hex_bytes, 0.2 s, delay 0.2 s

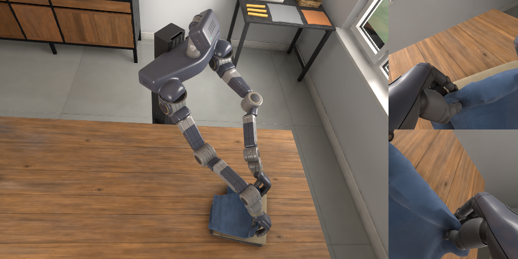R 433 1193 308, -15 93 -33, 98 9 -19, 2, tips 18 36 126, 22 54 127, 3 52 126, -11 44 120, -28 48 110. L 468 1191 477, -17 89 -43, -98 -9 19, 5, tips 13 -36 124, 21 -56 127, 0 -54 126, -13 -50 122, -28 -88 110. Base. Camera 2044, 9 81 58, 99 -12 0

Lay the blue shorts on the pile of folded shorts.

8168698448397FB7ECFFF8008008008008008008008008008008008008008008007E27928497C18127EDFFF800800800800800800800800800800800800800800800800800800
